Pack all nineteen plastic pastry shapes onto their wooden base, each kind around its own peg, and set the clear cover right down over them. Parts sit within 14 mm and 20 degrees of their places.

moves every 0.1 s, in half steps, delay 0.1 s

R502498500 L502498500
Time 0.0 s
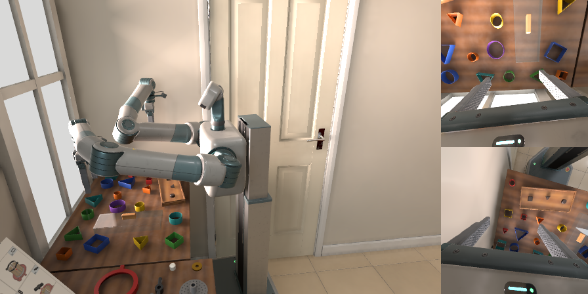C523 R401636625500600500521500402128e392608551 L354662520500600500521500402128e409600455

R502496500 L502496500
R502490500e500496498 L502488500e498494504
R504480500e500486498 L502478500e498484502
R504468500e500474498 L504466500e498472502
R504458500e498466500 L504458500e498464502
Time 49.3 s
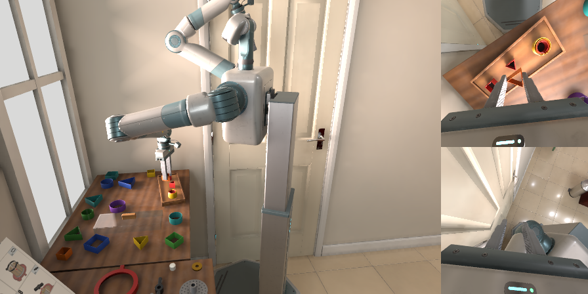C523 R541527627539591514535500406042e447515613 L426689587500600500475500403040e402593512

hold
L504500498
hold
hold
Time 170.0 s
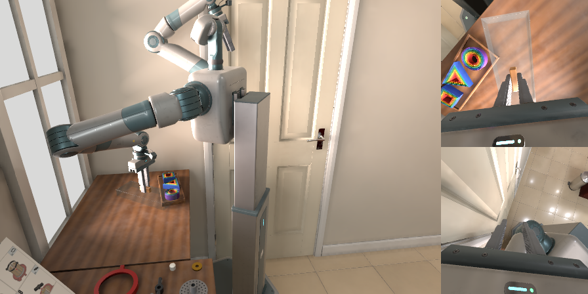C523 R514527631540591512529500404042e420515623 L408681542500600500453500412016e369589470

L542498591500546500500e481504629
L544498591500546500500e487500629
L544496591500546500500e493496628
L542496589500546500500
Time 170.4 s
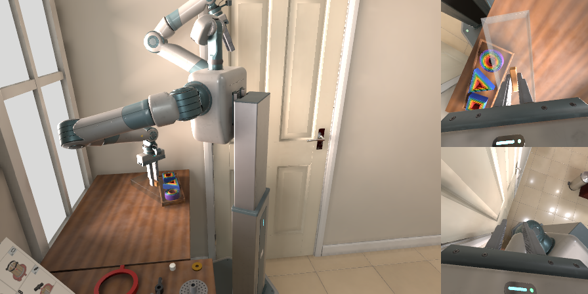C523 R514527631540591512529500404042e420515623 L415682558500600500430500428016e365591492

L542496589502544500500
L542498589502544500500
L542502589502544500500
L538510583500544500500
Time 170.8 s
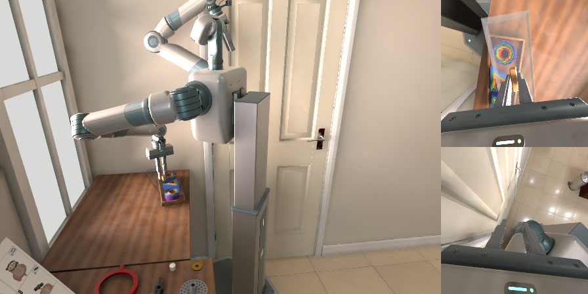C523 R514527631540591512529500404042e420515623 L423682574500600500413500450016e366591513

L535518573500540500500
L523516548502528500500
L512508523
hold
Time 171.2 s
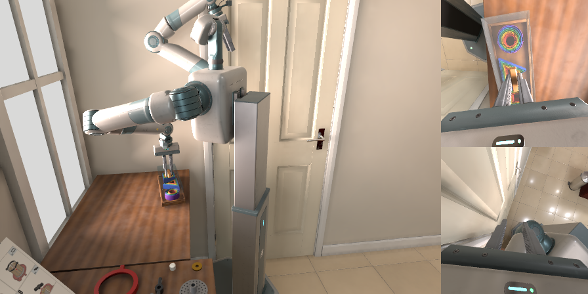C523 R514528632540591512530500404042e420515623 L428685586500600500405500470016e369591529

hold
L502496496500500500500
L502498498
L500502498498502500500
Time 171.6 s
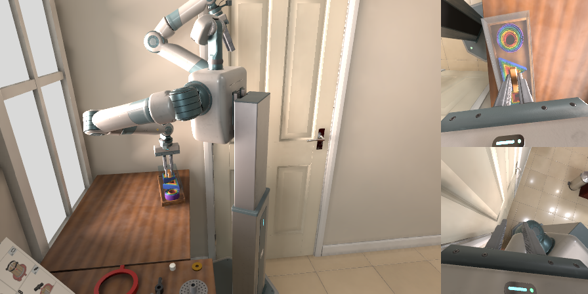C523 R514527631540591512529500404042e420515623 L428685585500600501404500471016e370592530

L500508498
L500516498
L500524498
L500530498500500502500
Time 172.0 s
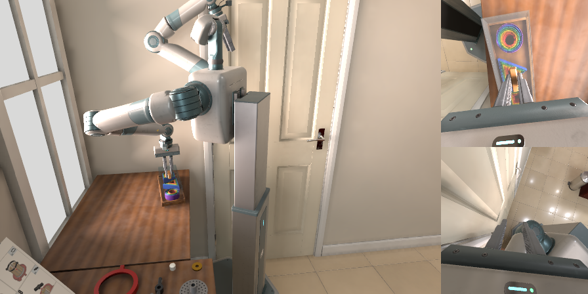C523 R514527631540591512529500404042e420515623 L428687586500600500404500472016e370593530

L502528498
L502518498
L502508498
hold
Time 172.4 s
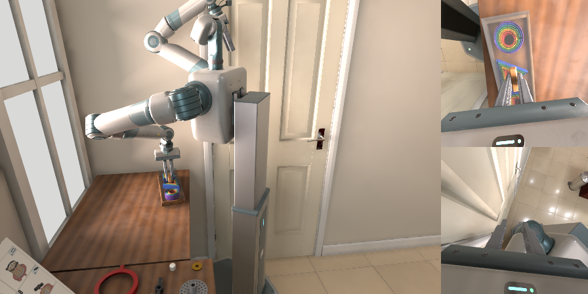C523 R514527631540591512529500404042e420515623 L427692585500600500404500472016e371596530

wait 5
L500498498
hold
hold
hold
L502498500
L502500500
L502504500502500498500
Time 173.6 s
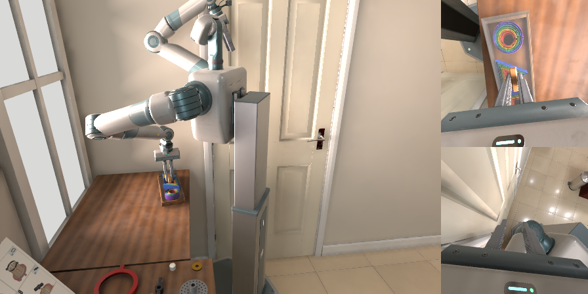C523 R514527631540591512529500404042e420515623 L427692585500600500404499472016e371596530

L502508500
L502510498
L502512498
L502514498
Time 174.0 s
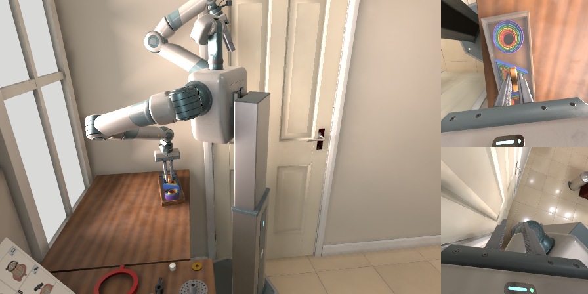C523 R514527631539591512529500404042e420515623 L427693585499600500404499472016e371597530

hold
hold
hold
L500498498
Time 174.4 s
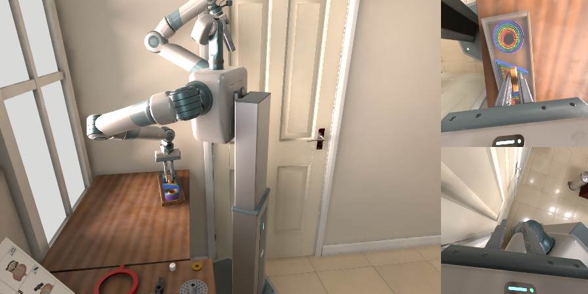C523 R514528631539591512529500404042e420516623 L428693585498600500404498472016e371597530

L500490498
L502490498
L506492500
L508500501
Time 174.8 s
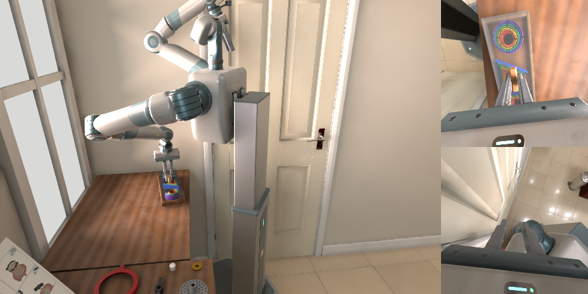C523 R513528631540591512529500404042e420516623 L427692585501600500404501472016e371597529

L506506500
L504512498
L502516498
hold
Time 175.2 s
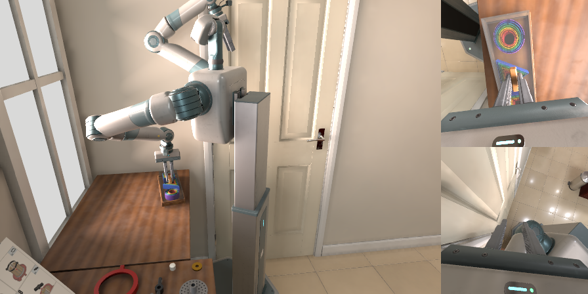C523 R514527631539591512529500404042e420515623 L428694585500600500404500472016e371598529

hold
hold
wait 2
L502506500500500500519
hold
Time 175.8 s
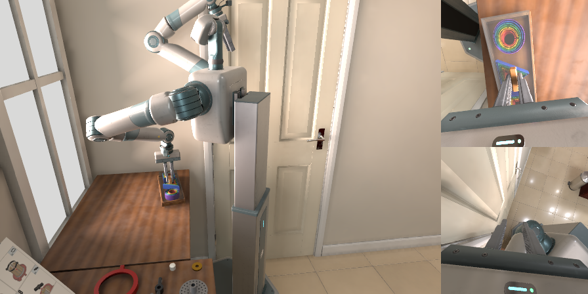C523 R514528631539591512529500404042e420515623 L428694585500600500404500472016e371598529

hold
L500504498
L500498498
L500466498500500500500
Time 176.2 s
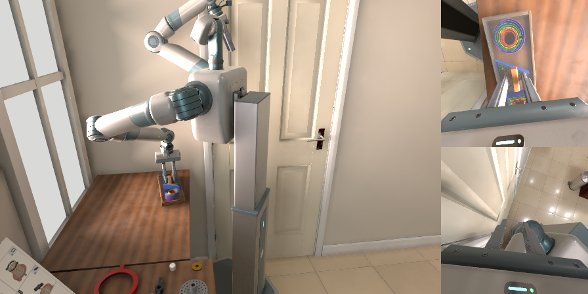C523 R514527631539591512529500404042e420515623 L428695586500600500404500472034e372598530

L500426498500500502516
L500394498
L502384498
L502394498
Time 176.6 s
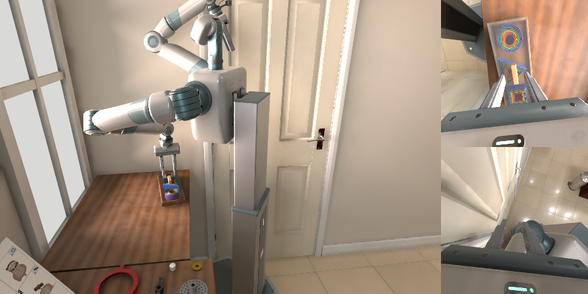C523 R514527631540591512529500404042e420515623 L428682586499600500404499472050e370592530

L502410498
L502444498
L502472498
hold
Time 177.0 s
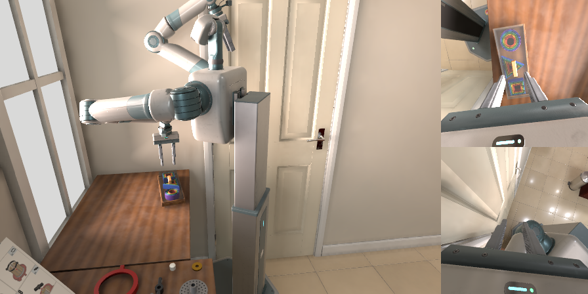C523 R514527631539591512529500404042e420515623 L428668585499600500404499472050e368580531

L502498500
hold
hold
hold
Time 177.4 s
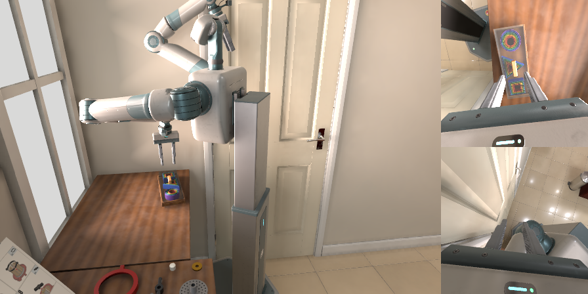C523 R514527631540591512529500404042e420515623 L428668585499600500404499472050e368580531

hold
hold
hold
hold
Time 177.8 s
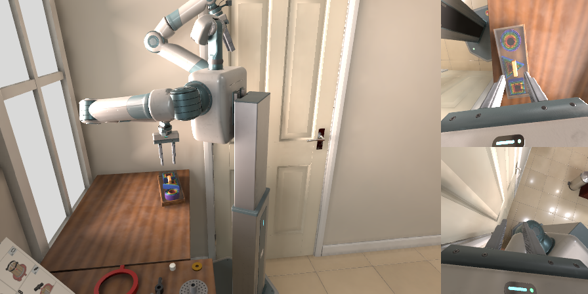C523 R514527631540591512529500404042e420515623 L428668585499600500404499472050e368580531

done
